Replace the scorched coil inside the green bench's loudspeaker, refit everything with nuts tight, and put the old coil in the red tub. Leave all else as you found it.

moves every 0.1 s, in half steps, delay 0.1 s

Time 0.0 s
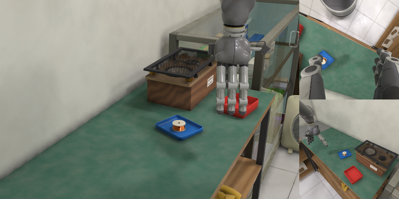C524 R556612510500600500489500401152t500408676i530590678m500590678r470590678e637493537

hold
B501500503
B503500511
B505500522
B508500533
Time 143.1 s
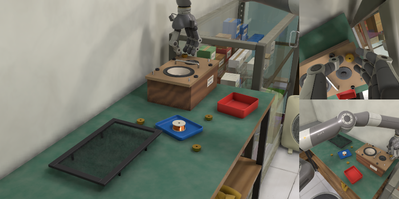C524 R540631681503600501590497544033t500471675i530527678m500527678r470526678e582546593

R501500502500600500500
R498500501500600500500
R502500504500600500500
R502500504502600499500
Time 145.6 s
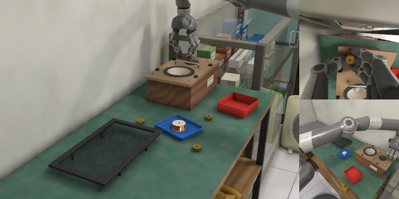C524 R540633682503600499593496465024t500478675i530515676m500525679r470517677e582552595

R501500497500398500500e492482489
R501498497500398500500
R503500496500398500500
R504500498500398500500
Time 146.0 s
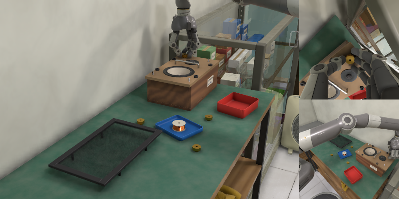C524 R540633681503600501592497540023t500479675i530514676m500525679r470517677e581548593

R504500500500398500500
R504500500500398500500
R504500500500398500500
R504500503500398500500
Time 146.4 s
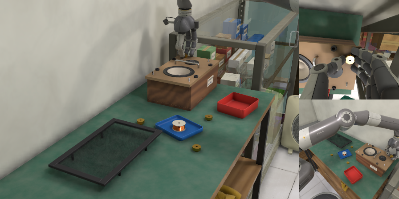C524 R540633681501600503537497593023t500479675i530514676m500525679r470517677e582542592

R504500503500400500500
R504500503500400500500
R502500504500398500500
R502500504500398500500e514496513
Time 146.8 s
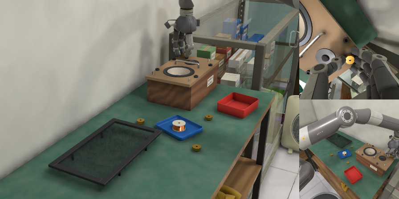C524 R541633681499600503462497592023t500478676i530514676m500525679r470517677e585538594

R500500504500398500500
R500500504500398500500
R500498504500400500500
R498500505500400500500
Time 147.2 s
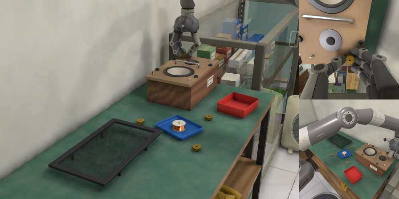C524 R541633681497600501408497539023t500478676i530514676m500525679r470517677e588536597

R498500505500398500500
R497500504500398500500
R497500504500398500500
R496500502498400501500
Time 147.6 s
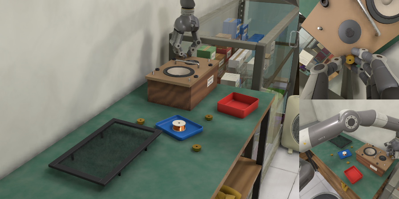C524 R541633682497600499407497464023t500478676i530514676m500525679r470517677e592538600

R496500502498402501500
R496500502500416500500
R496500500500452500500m500488497r500499500
hold
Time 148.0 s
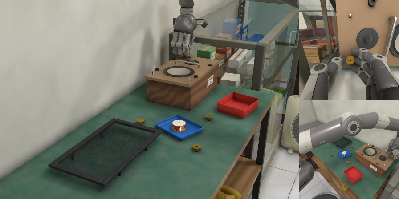C524 R541633682499600497449497414023t500479676i530514676m500525679r470517677e594541603

hold
R497498499t500508497m500489497
R497496499t500504499m500495499
R497492499501516502500t500499500m500501500r500501500
R496488497501536502500t500498500i500502500m500502500r500502500
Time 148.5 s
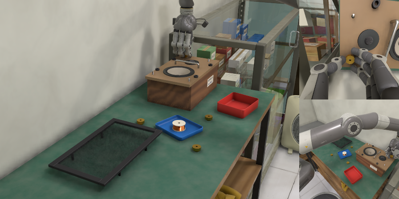C524 R541633682499600497450497414024t500478676i530514676m500526679r470516677e595542604

R498488496500562500500t500497499i500504500m500503499r500504500
R501496497500586500500t500497499i500505500m500504499r500505500
R502500499500598500500t500494500i500509501r500508501
R502500499500600500500i500509501m500499500r500507501
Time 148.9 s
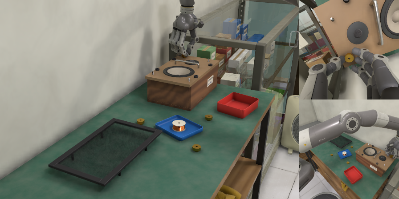C524 R541631682497600498413497451031t500475675i530518676m500529678r470520677e594538602

R501500497500600500500e482490483
R499498498500600500500i500504501r500503501
R501498497500598500500i500502501
R499500498500598500500
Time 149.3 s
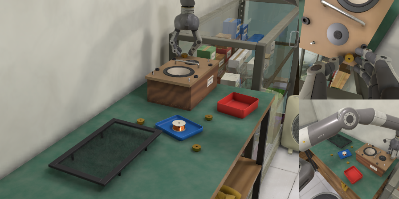C524 R541631681497600501403497525033t500471676i530526678m500528678r470526678e590536598

R499500498500600500500i500501500r500501500
R498500496500602500500
R499500498500602500500
R497500499500604500500
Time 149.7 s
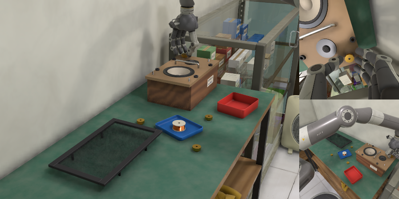C524 R541631681498600503448497585033t500471676i530527678m500527678r470527678e587536595

R498500501500604500500
R497500499500604500500
R500500500500604500500
R498500501500604500500
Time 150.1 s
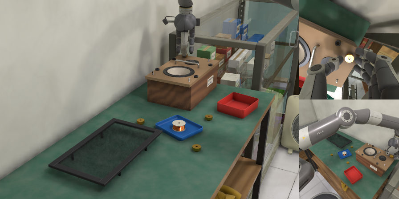C524 R540631681501600503524497597033t500471676i530527678m500527678r470527678e583539593

R498500501500604500500
R498500501500602500500
R498500501500604500500e493530499
R498500501500604500500
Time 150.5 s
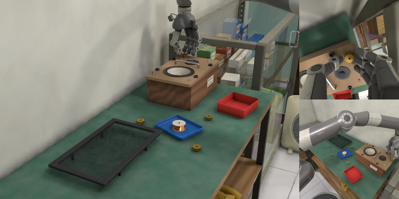C524 R540631681502600502586497551033t500471676i530527678m500527678r470527678e582544593

R498502501500602500500
R502500504500604500500
R504500503500604500500
R501500502500604500500
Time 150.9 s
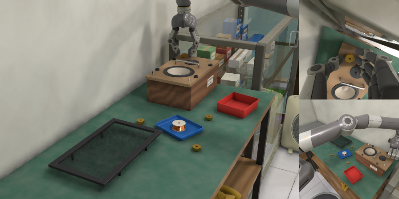C524 R540631682503600499596497474033t500471676i530527678m500527678r470527678e581550594

R498500501500602500500
R503504501500590500500
R503512501500564500500
R500512500500536500500
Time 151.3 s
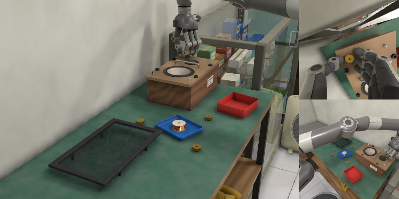C524 R540632682502600497556497417033t500471676i530527678m500527678r470527678e582553595

R500506500500514500500
hold
hold
hold
Rt500505500i500495500m500494500r500495500
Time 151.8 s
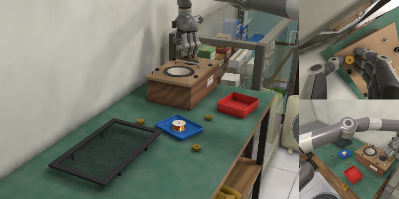C524 R540633682501600497547497412033t500471676i530527678m500527678r470527678e582554595

R500500500
Rm500494500r500495500
Rt500505500i500495500m500499499r500494500
Rt500504500i500495500r500495500
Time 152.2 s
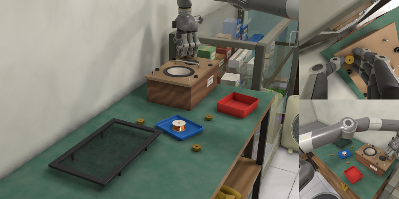C524 R540633682501600497547497412026t500475676i530522678m500524679r470522678e582554595

Rt500499500i500499500m500497499r500499500
Rt500502499m500494499r500499499
Rt500506497i500499499m500492498r500498498
Rt500510496i500497498m500491497r500496498
Rm500492498
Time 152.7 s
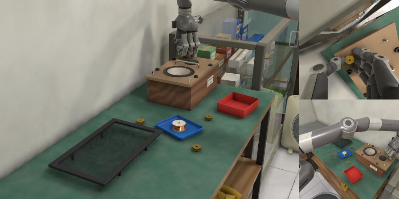C524 R540633682501600497547497412024t500477675i530519677m500524679r470518677e582554595

R500500500500482500500m500491498
R499498498500440500500t500508498
R499498498500410500500i500499500
R499500498500400500500
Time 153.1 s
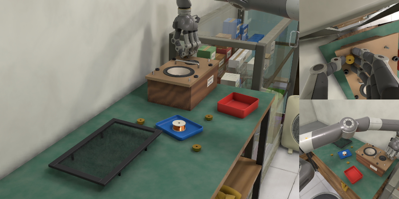C524 R540633682502600498571497430023t500478675i530517676m500524679r470516676e582553595

R499500498500398500500m500490497r500499500
R501500497500398500500
R501500497500400500500e490484485
R502500499500400500500
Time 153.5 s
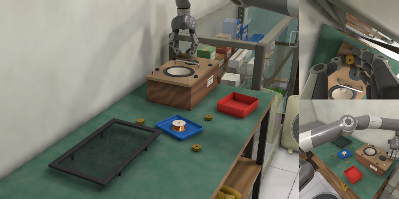C524 R540633681503600500600497499023t500478675i530516676m500524679r470515676e582550595

R502500499500398500500
R502500499500398500500
R502500499500398500500
R502498499500398500500
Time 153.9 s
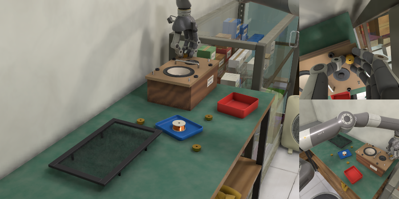C524 R540633681503600502572496569023t500478675i530516676m500524679r470515676e581546592

R503500501500400500500
R503500501500400500500
R503500501500398500500
R501500502498398501500
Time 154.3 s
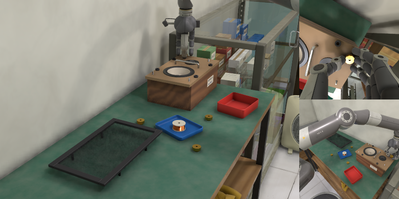C524 R541633681500600504503496600023t500478675i530516676m500524679r470515676e583540593

R501500502498398501500
R501500502500400500500
R501500502500400500500
R501500502500398500500
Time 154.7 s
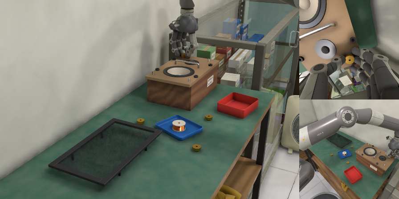C524 R541633681498600503433497574023t500478675i530516676m500524679r470515676e587537595

R499500503500398500500
R499500503500398500500
R499500503500400500500
R499500503500400500500
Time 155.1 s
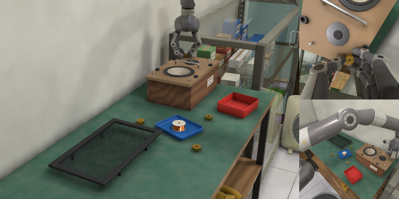C524 R541633681497600501400497505023t500478675i530516676m500524679r470515676e591536599

R499500503500400500500e505518513
R498500501499400498500
R496500502499400498500
R498500501498408501500
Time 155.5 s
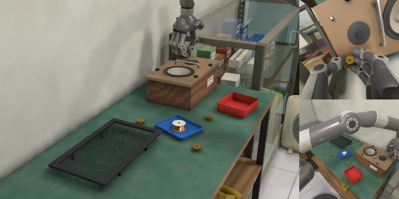C524 R541633682498600498424497435023t500478675i530516676m500524679r470515676e593539601

R497500499500444500500
R499500498500482500500
hold
hold
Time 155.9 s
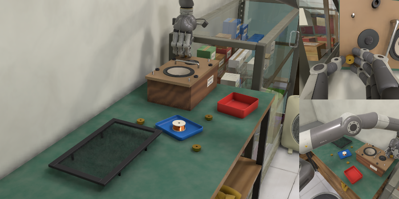C524 R541633682498600497451497413023t500478675i530516676m500524679r470515676e594542603

R499498498t500507498i500499500m500492498
R499496498500502500500t500502499m500497499
R500492500498516501500t500499500i500501500m500501500r500501500
R500486500496534502500t500498500i500503500m500502500r500502500
